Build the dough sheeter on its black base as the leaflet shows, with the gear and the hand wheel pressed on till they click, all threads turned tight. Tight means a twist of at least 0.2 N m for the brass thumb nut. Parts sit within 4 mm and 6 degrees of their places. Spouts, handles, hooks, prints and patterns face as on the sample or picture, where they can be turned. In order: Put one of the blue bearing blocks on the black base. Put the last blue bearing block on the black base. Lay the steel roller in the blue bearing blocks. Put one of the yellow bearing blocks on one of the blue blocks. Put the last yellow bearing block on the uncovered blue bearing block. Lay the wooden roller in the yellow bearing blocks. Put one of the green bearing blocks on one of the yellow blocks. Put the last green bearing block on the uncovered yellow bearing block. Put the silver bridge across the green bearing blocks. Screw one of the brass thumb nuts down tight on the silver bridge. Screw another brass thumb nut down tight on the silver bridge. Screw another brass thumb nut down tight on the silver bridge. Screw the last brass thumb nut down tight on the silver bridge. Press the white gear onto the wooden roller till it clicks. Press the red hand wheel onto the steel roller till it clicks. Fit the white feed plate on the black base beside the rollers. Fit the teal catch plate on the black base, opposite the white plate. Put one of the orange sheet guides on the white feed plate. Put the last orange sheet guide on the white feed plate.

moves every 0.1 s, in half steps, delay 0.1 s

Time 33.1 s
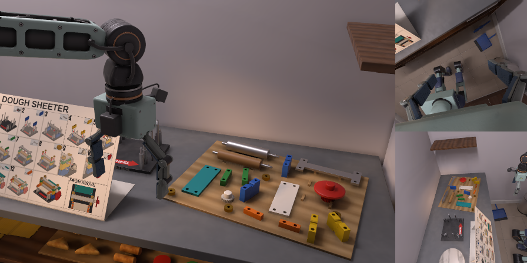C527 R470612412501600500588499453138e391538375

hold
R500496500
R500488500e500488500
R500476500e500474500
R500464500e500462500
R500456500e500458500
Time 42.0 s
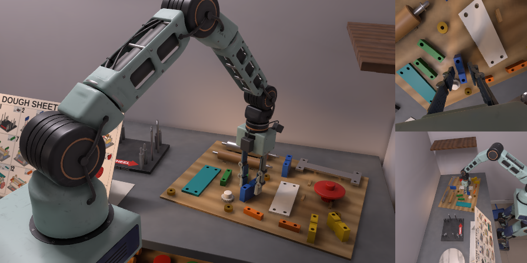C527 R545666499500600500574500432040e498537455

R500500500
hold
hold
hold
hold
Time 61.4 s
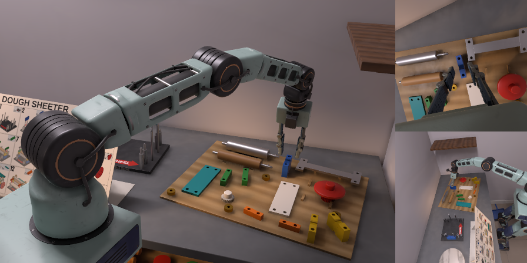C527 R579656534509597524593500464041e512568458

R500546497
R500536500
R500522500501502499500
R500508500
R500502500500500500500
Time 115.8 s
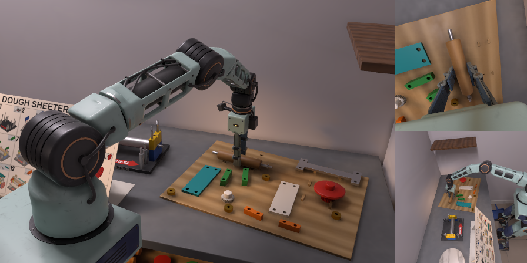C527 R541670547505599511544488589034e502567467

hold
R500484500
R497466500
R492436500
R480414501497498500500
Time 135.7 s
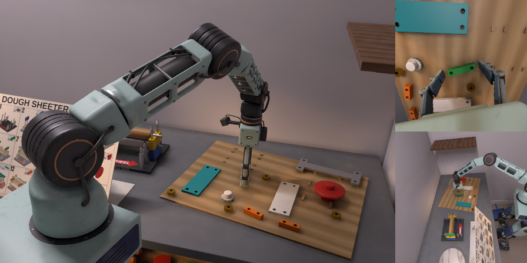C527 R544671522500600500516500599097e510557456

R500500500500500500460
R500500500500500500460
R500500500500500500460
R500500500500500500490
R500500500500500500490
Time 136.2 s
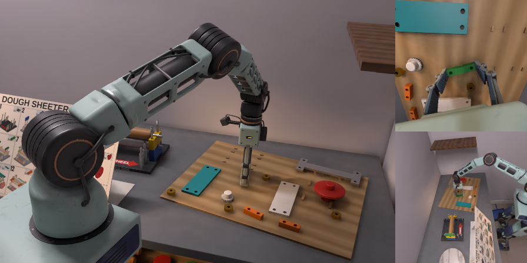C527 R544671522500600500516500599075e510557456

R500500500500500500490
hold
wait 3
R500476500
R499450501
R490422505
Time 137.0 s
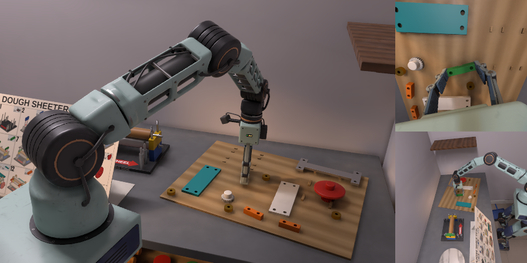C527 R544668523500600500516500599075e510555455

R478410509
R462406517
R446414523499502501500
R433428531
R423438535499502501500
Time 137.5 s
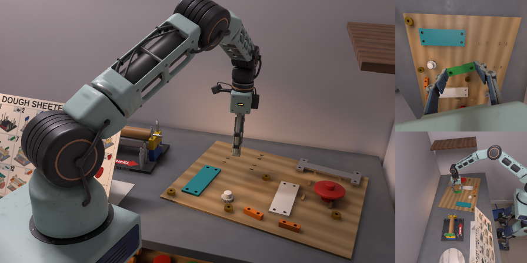C527 R534644527500600501517499599075e503541453

R415452535500504500500
R409460538500504500500
R408470540499504499500
R405478543
R404484542500504500500e464496524
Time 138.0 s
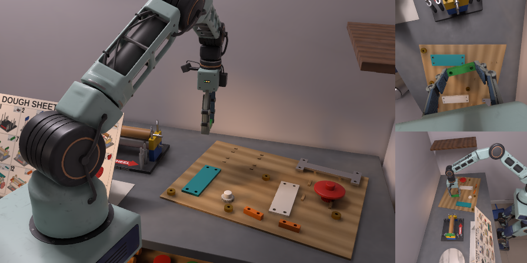C527 R507633538501600500520500598075e488532459

R402486540
R405488540500504500500
R401490542
R402494543501504501500
R409500538501504501500
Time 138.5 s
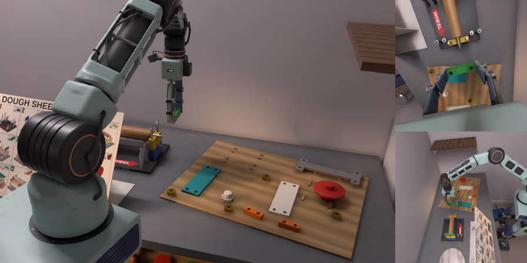C527 R483630548501600500524500597075e479533465

R426510532
R447518522500502500500
R473520511
R492518503
R503512500
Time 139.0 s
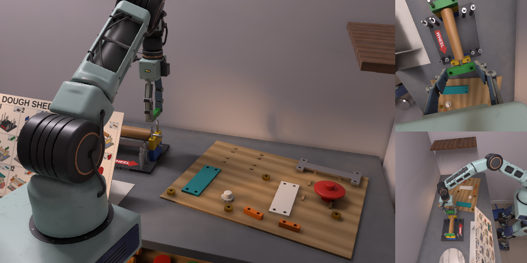C527 R468634555501600500526499597075e471537471

R503504500
hold
hold
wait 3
R500506497
R498516496
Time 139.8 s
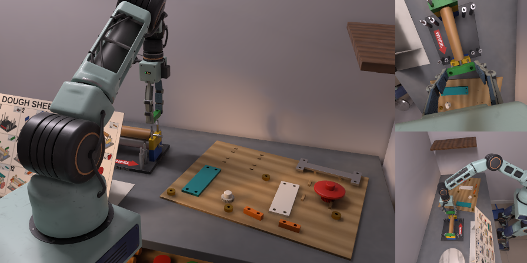C527 R469635555501600501526499597075e471538471

R500520497
R501520499
R500520500
R500520500
R500520500
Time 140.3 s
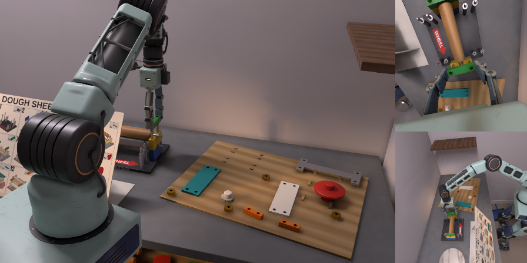C527 R469640554501600500526499597075e472539472

R500518500
R500510500
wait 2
R500500500
R499496501
R499500501
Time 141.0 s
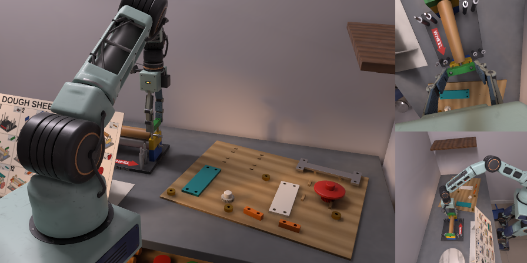C527 R469642554501600500526499597075e472540473

R500506500
R500508500
hold
hold
hold
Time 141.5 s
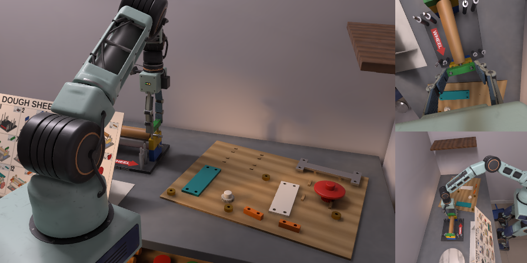C527 R469643554501600501526499597075e472541473

R500516500
R500532500
R500534500
R500522500
hold
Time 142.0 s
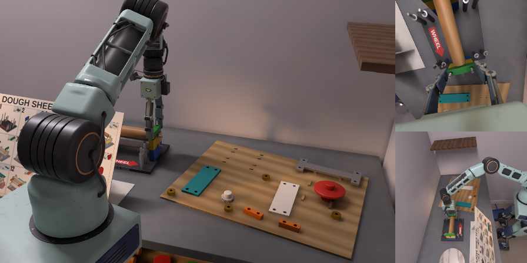C527 R469648554501600500526499597075e472543474

R500502500500502500500
hold
hold
R501502501500500500510
R501502501500500500509
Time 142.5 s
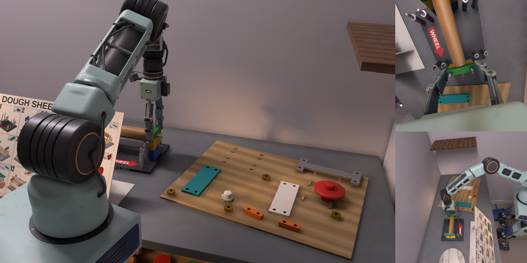C527 R469649554501600501527499596075e472543474

hold
hold
hold
hold
R510482498500504500500
R524468495501510499495
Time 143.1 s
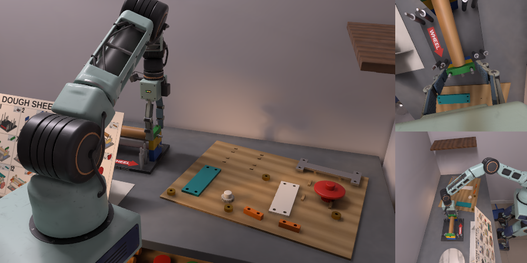C527 R469648554501600501528499596084e472543474

R556468490506524497500
R586482484508536497493
R601492485510542498500
R606500484510542498496
R603504484510542498500
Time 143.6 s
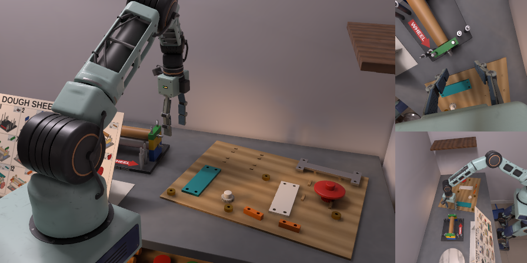C527 R491643551504600508556491582072e479536467

R606506484511544500497
R606508484511544500500
R603510484511542500496
R601512482513542501500
R604512482514544502497
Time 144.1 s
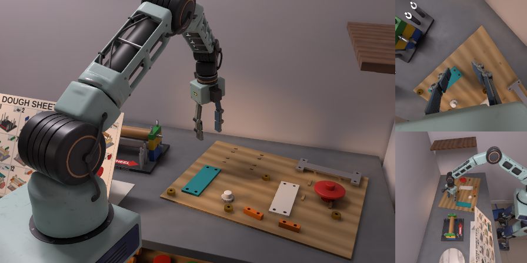C527 R517645546508599515582485555065e486536463

R607512482513542504500
R601510485513540504496
R603510484513542504500
R603512484513542504497
R604514482514542505500
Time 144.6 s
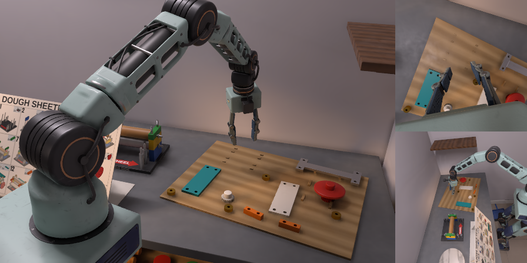C527 R545648542512597523597484516055e497541458

R604514482516542507496
R604514482516540507500
R603516484516540507496
R604520482516542507500
R600522484516538507500
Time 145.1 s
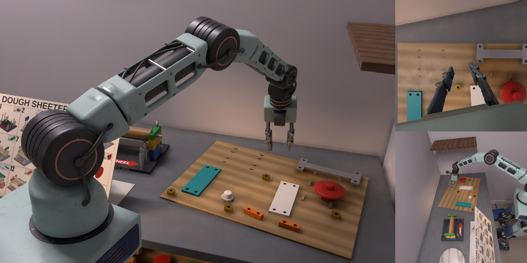C527 R577653536516593532596493472045e511556454

R580528487513530507500
R559532489512524505500
R531528496
R508520500
R499510501
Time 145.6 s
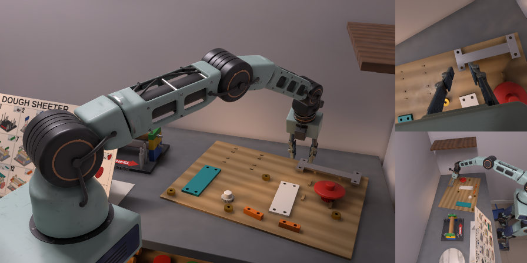C527 R590659534518591536589500455045e516568452

hold
hold
hold
hold
R500516500
R500532500500500503500
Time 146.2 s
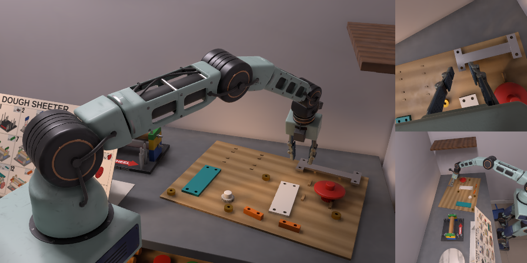C527 R590660534519591536589499455045e516569452

R499540501
R501536501
R500526500
R500516500
R500506500
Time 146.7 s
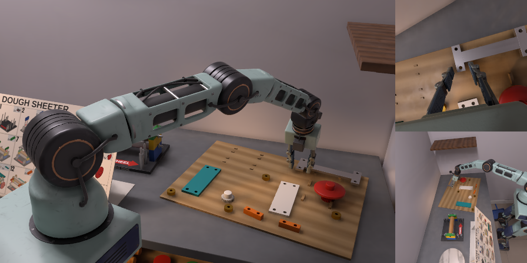C527 R590669534518592536590500455045e517576453

hold
hold
R500500500500500500460
R500500500500500500460
R500500500500500500460
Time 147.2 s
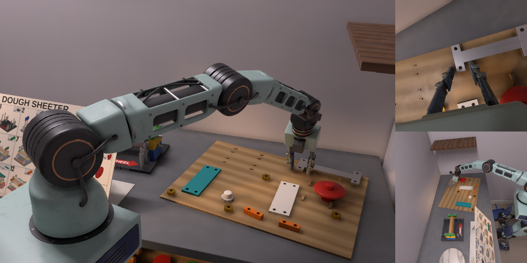C527 R590670534518592536590500455041e517577453

R500500500500500500463
hold
hold
hold
hold
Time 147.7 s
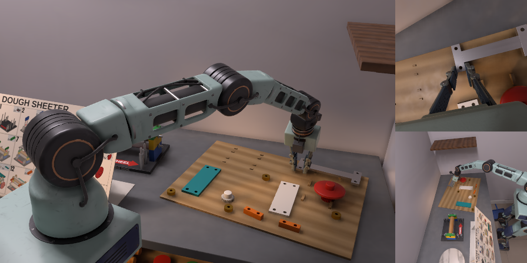C527 R590670534518592536590500455024e517577453

R490482502
R476464505
R447456510
R416466514
R397476516499500499500
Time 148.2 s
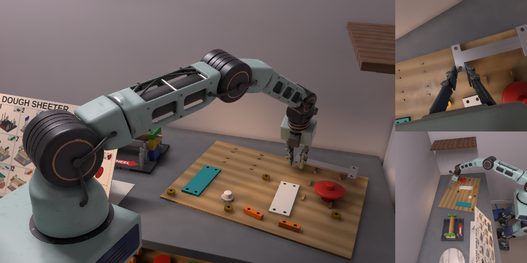C527 R584665535517591537589501455024e515566453

R396484515
R394490516
R396492518
R396494515499502499500
R393496515
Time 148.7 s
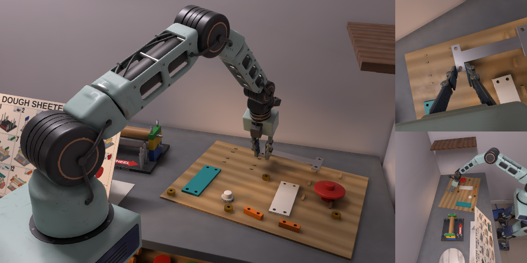C527 R556660540518591537589500455024e502545457

R394496516
R397498516
R394498516
R394498516
R394500516
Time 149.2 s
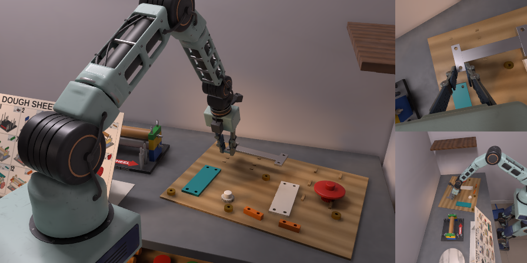C527 R527660544519591536589500454024e484536464

R393504515
R393506515499500499500
R397510516
R417518513
R445524509
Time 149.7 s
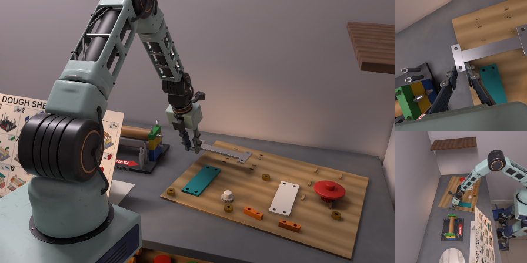C527 R498661549519591536589500454024e462532470

R472524504
R492518500
hold
R501502499
hold
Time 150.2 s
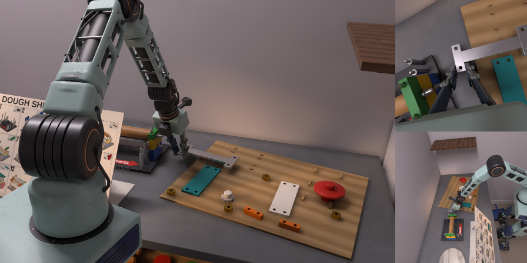C527 R490667550519591536589500454024e457536474

hold
hold
R500498500
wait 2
R500508500
R500518500500500500500
R501522501
R501518501
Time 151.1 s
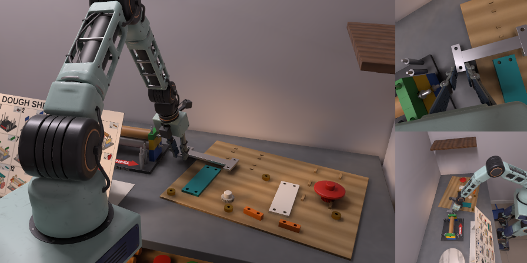C527 R490669550518592536589500454024e457537474

R500512500500500500500
R500508500
R500504500
hold
hold
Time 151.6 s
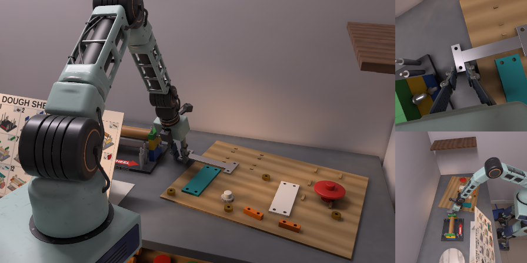C527 R490672550518592536589501454024e458539476

hold
R500502500500500500510
R500502500500500500508
hold
hold
hold
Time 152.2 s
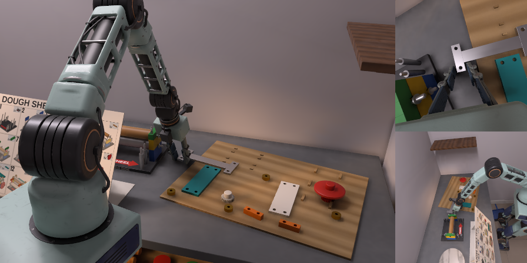C527 R490672550518592536589501454034e459539476

hold
hold
hold
R500478500500502500500
R501454499500506503500
R507438501499518510503
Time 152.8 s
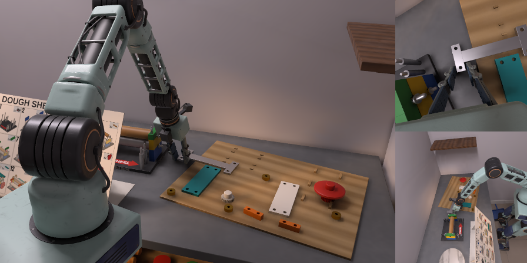C527 R491671550518592536589501453032e458538475

R516440501498534517506
R524456503495550523500
R528476502494560527504
R530492503491566527500
R531496502491568524503
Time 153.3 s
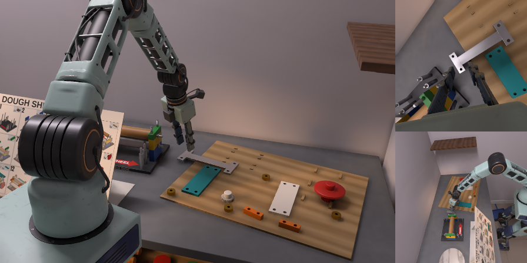C527 R496658550513596526560513421042e459535473

R528496502491568522500
R528496502489568520504
R530498500489568517500
R531500502488568516503
R530502500486568512500
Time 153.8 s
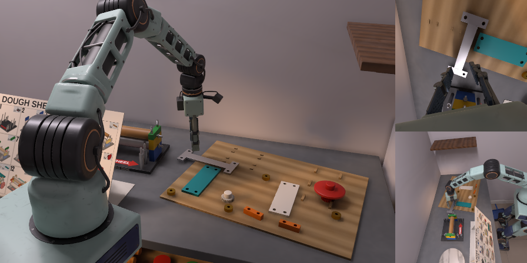C527 R504657551505599510497510401051e462547479

R528508502486562509500
R518522501490546507500
R513530498493530504500
R506528500
R503520500
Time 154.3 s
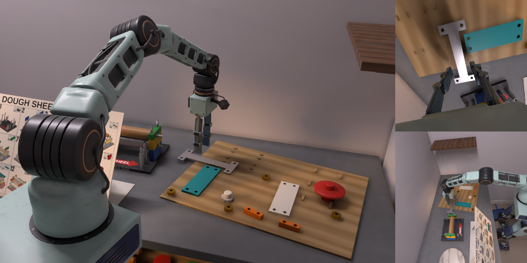C527 R510660551500600500455500411053e466559482

R501512501
R500504500
hold
hold
R500500500500502500500
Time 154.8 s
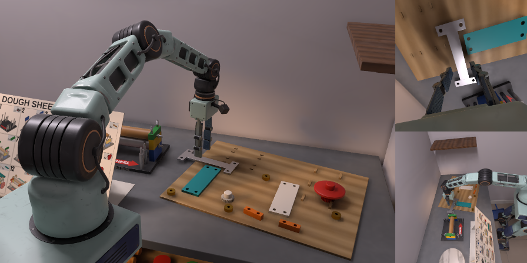C527 R510663551500600500454500411053e467561483

hold
hold
R503514500
R503526500500502500500
R501534499
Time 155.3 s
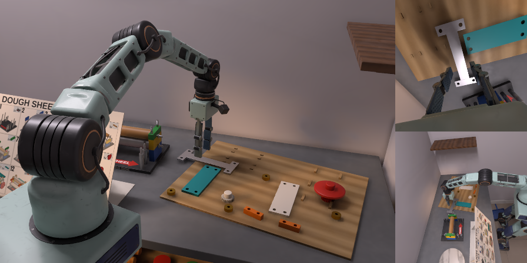C527 R510664551500600500454500411053e467561483

R501530499
R500522500
R500512500
R500506500
R500502500
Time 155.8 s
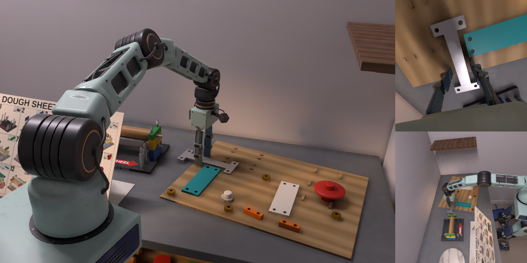C527 R510671551500600499453500412053e468565484

hold
R500502500500500500460
R500502500500500500460
R499502499500500500460
R499502499500500500460
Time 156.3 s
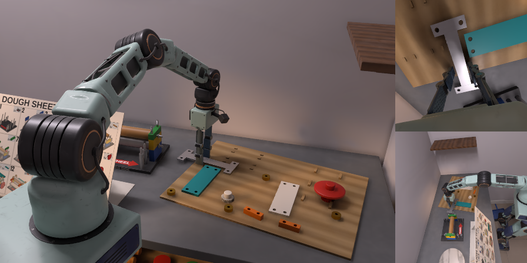C527 R510671551500600500453500412035e468566484

hold
hold
hold
hold
R500480500
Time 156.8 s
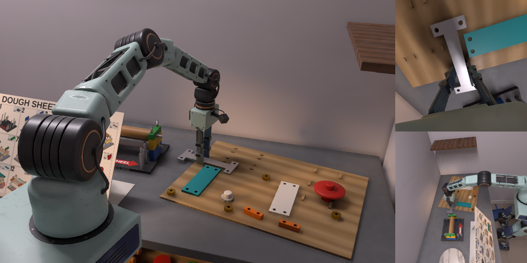C527 R510671551500600500453500412031e468565484

R500454500
R501422501
R500402500
R499392501
R493394502
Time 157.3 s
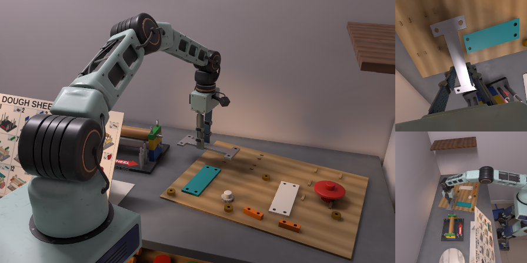C527 R510651551500600500453500412031e466553481

R470408505500496500500
R444422510500494500500
R420442513499492499500
R407458515499490499500
R401474515500490500500
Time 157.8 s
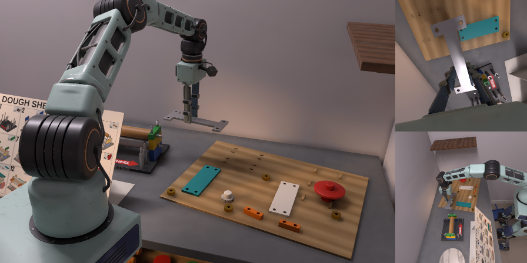C527 R496633553501600500457500410031e459543478

R400482516500490500500
R400490516500490500500
R396492515500490500500
R397496513500490500500
R399498515500490500500
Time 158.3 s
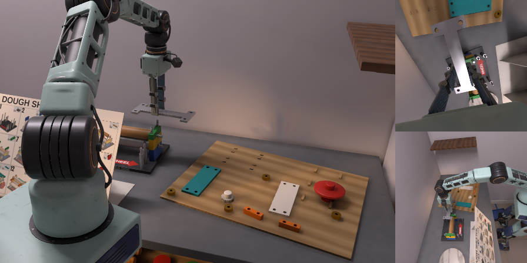C527 R466629558501600501467501406031e442538476

R397502516499490501500
R403508513500490500500
R425516510500492500500
R449522507
R476522505
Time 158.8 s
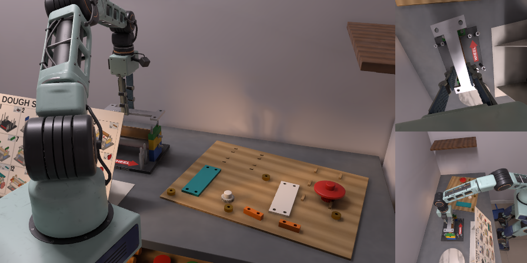C527 R444632561501600500474500403031e433541476

R494518500
R501508499
hold
hold
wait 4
R500506500
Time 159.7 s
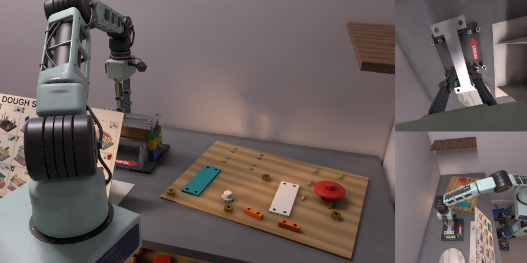C527 R443635561501600500474500403031e432543477

R500514500
R501518499
R501518499
R500518500
R500518500
